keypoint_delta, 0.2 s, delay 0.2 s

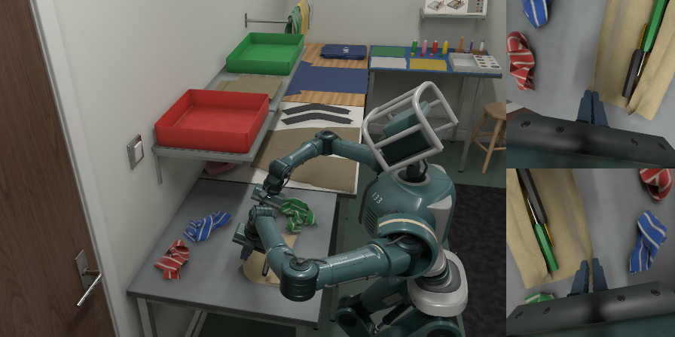R -5 1011 1356, -36 93 -10, -92 -33 23, 8. L -53 1010 1157, -27 93 24, 92 32 -21, 2. Base. Camera 1095, -1 51 86, 100 3 0

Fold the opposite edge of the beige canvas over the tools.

R538489491483495504492496502 L537489492492497502484492504 B500500500
